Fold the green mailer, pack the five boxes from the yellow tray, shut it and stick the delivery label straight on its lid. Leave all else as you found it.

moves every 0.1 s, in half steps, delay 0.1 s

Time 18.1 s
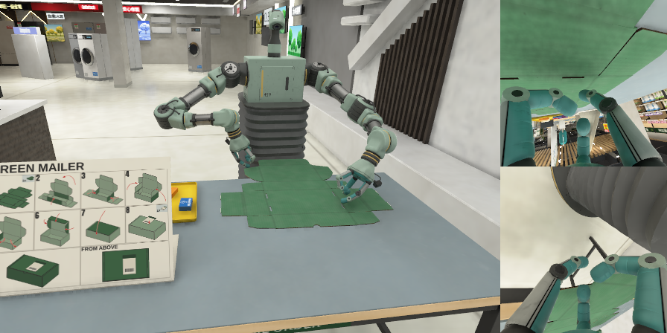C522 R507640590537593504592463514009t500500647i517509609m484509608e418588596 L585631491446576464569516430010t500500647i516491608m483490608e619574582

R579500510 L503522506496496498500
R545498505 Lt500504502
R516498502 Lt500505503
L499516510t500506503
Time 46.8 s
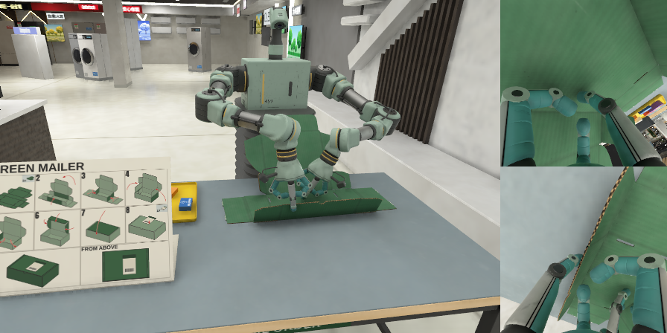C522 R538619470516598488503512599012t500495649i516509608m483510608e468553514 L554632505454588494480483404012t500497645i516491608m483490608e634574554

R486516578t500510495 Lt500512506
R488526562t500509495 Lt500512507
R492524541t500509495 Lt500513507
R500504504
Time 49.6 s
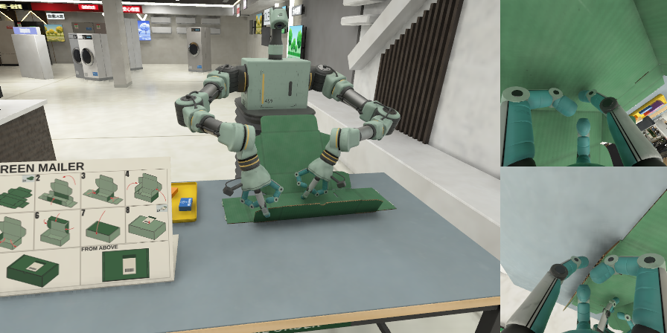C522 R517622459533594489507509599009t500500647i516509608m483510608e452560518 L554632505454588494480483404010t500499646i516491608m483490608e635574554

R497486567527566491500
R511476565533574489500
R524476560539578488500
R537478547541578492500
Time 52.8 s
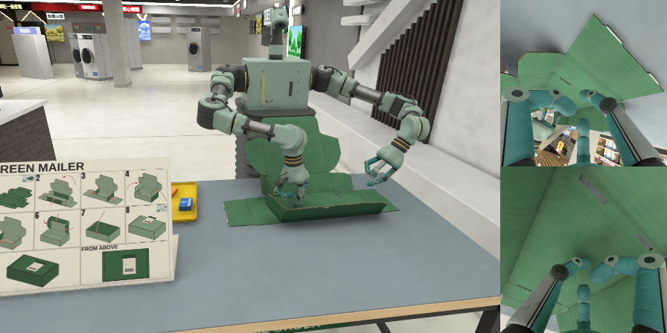C522 R546633493514599502465503594012t500504644i516509608m483510608e472560514 L616621513445583489583555494010t500500647i516491608m483490608e666568588

L497514629518452522500
R495520511t500493504 L471510652508462523500
L463506653504468522500
L469502610502478516500
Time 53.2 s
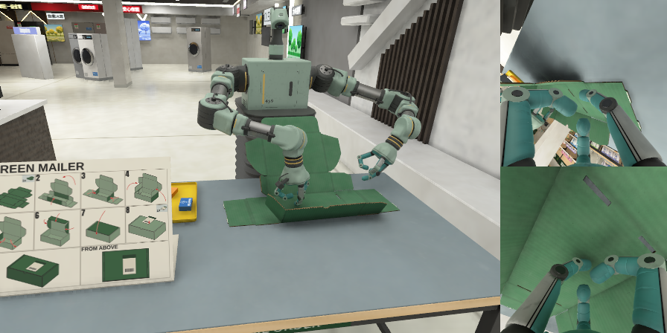C522 R546633493514599501464504593012t500505643i516509608m483510608e472560514 L614624536439576480574564520010t500500647i516491608m483490608e673566613

Rt500493505 L482498556
Rt500493505
Rt500492506 L496498500
hold
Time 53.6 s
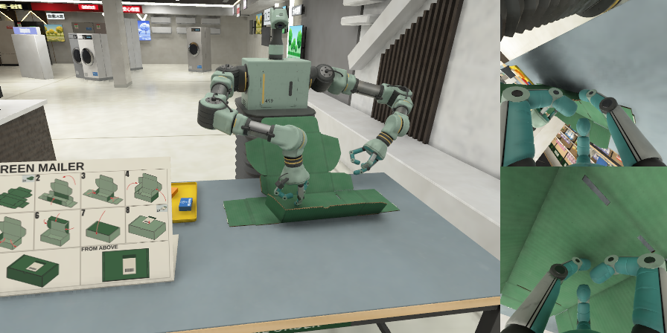C522 R546633493514599502464504593012t500505643i516509608m483510608e472560514 L612624543437574477570567524010t500500647i516491608m483490608e675563620

Rt500490507
Rt500488508
Rt500487508
Rt500486509 L498500498
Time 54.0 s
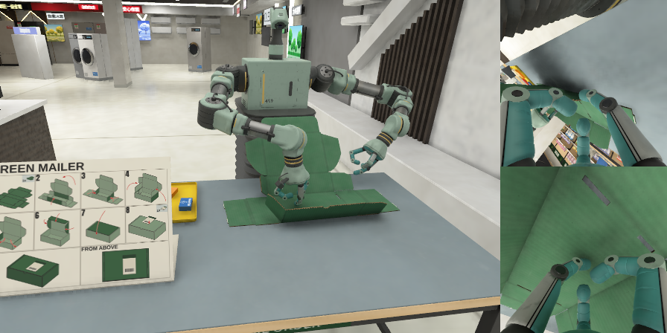C522 R546633493514599502464504593012t500504644i516509608m483510608e472560514 L612624543437574478570567523010t500500647i516491608m483490608e675563620

Rt500485509
Rt500484509
Rt500483509 L498498500
hold
Rt500482509
hold
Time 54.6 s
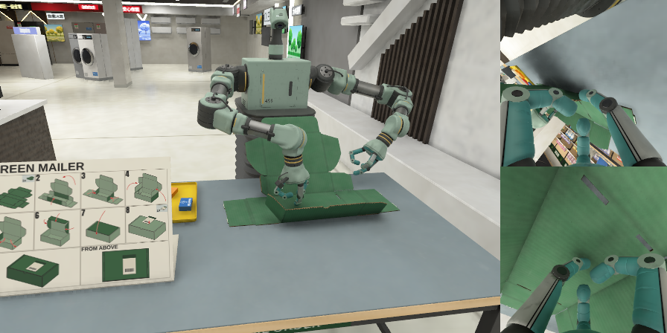C522 R546633493514599502465503593012t500504645i516509608m483510608e472560514 L612624543437574478570567523010t500500647i516491608m483490608e675564620

Rt500481509 L483504492
L460518478
Rt500480509 L440524462e484540445
L437522452
Rt500479509 L454502444502500502500
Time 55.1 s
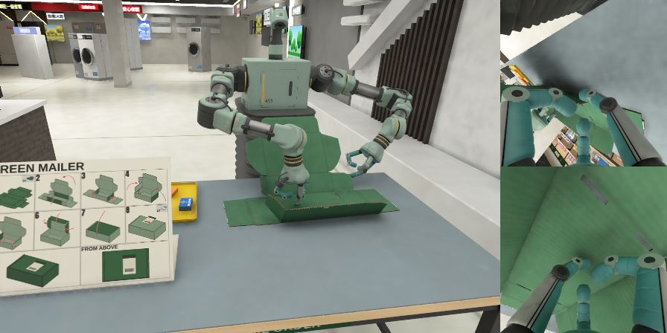C522 R546632493514599502465503593011t500503645i516509608m483510608e472560514 L605627539436574478570567523010t500500647i516491608m483490608e672569612

L478476438504502504500
Rt500478509 L489454431503512506500
Rt500477510 L484444425496524504500
Rt500477510 L469446429490542501500t500499499
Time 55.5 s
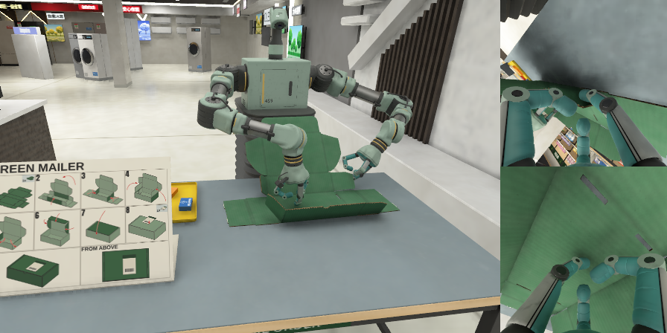C522 R546632493514599502465503593011t500503645i516509608m483510608e472560514 L601623529434573481569569522010t500501647i516491608m483490608e669572601

Rt500477510 L455452436481558494500
Rt500476510 L447462451475570487500
L446472463468576479500t500498499
L447480475465578475500t500498499
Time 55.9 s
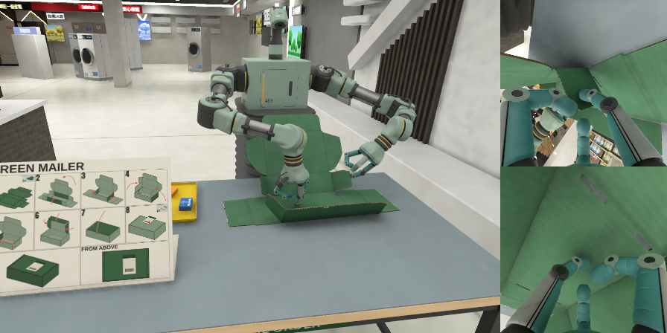C522 R546632494514599502465503593011t500502645i516509608m483510608e472560514 L594616519433574496574566489010t500501647i516491608m483490608e662570583

Rt500475510 L450488483465582475500
L451494489468584477500t500498499
L451500491470586479500
L449504495474586481500
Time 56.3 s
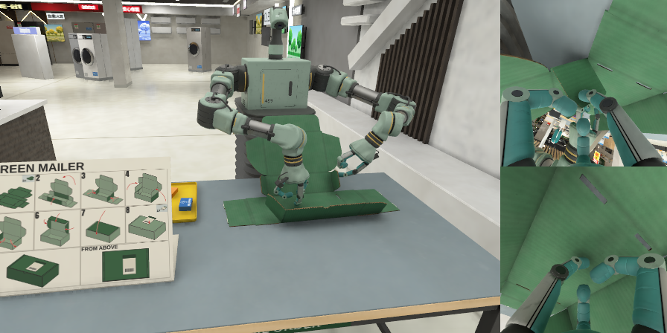C522 R546632494514599502465503593010t500502645i516509608m483510608e472560514 L586615516446583510565549442010t500500646i516491608m483490608e654565568

Rt500475510 L447508497476588482500
L459506496478578486500
L483498492481560492500
Rt500474510 L515486472481536496500t500501500
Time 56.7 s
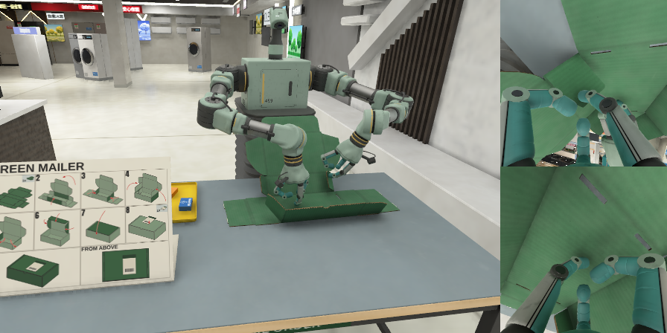C522 R546632494514599502465503593010t500502646i516509608m483510608e472560514 L578616516462590521532534412011t500499646i516491608m483490608e645559557

L545476445480516498500t500501501
L566470417474500497500
Rt500474510 L582472397467492495500t500501501
L593478390461488492500
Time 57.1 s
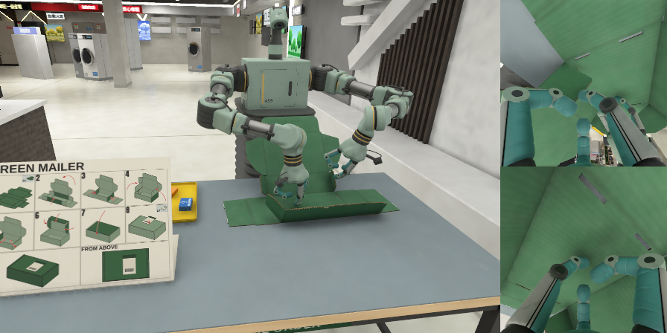C522 R546632494514599502465503593010t500501646i516509608m483510608e472560514 L586612506465593512524521405010t500500647i516491608m483490608e646554557

L606484393459484490500
L605490389461484490500
L592498378469484491500
L568520376477488494500
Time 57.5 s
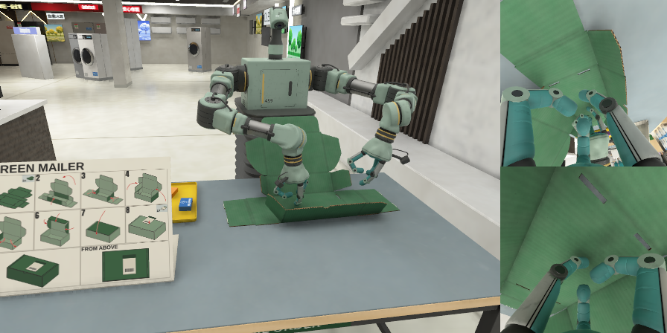C522 R546632494514599502465503593010t500501646i516509608m483510608e472560514 L603610486470595488532498405010t500500647i516491608m483490608e647553557

L543550389485490495500
L517574434492488499500
L491576495498482502500
Rt500474510 L474552545507468507500
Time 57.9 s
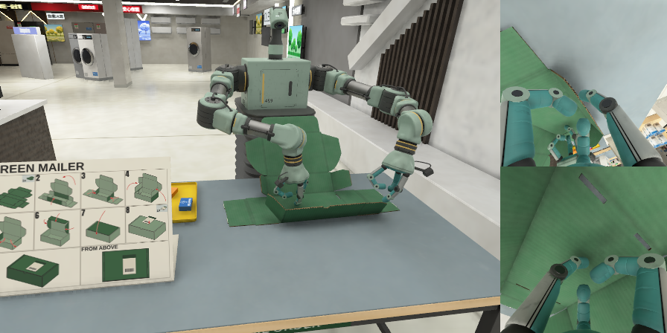C522 R546632494514599502464503593010t500501645i516509608m483510608e472560514 L611618469473594479538490408010t500500647i516491608m483490608e638558552

L471512567515446513500
L467482568524430520500
L459472556531420525500
L450474541535418525500
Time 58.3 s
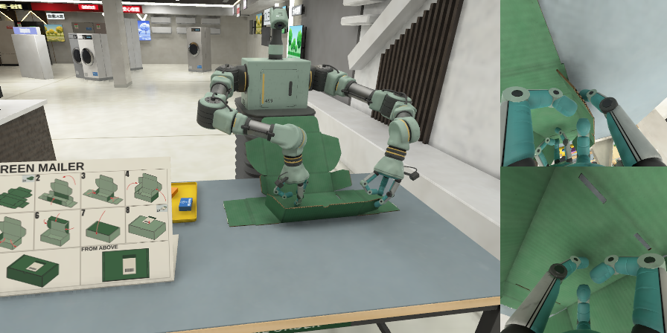C522 R545632494514599502465503593009t500501645i516509608m483510608e472560514 L606621480472594479565502424011t500502648i516491608m483490608e646561559

L446478526538418522500t500498498
L439484516542420518500t500497498
L437488508542418514500t500496498
Rt500475510 L432496503541420510500t500496498
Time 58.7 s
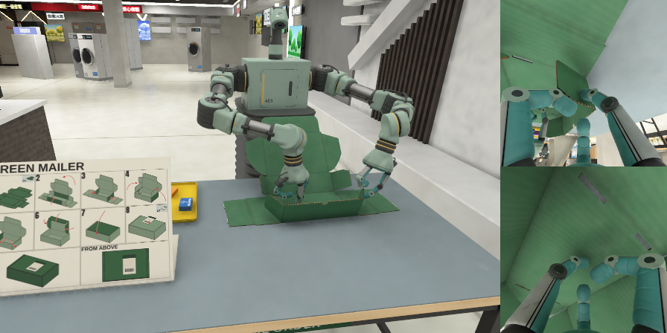C522 R546633494514599502465503593010t500501645i516509608m483510608e472560514 L597617484469594485591525466011t500502648i516491608m483490608e643561556

L425502498541422506500t500496498
L438506498533438505500
L466500501520462502500t500497499
L502486518504496502500t500498499
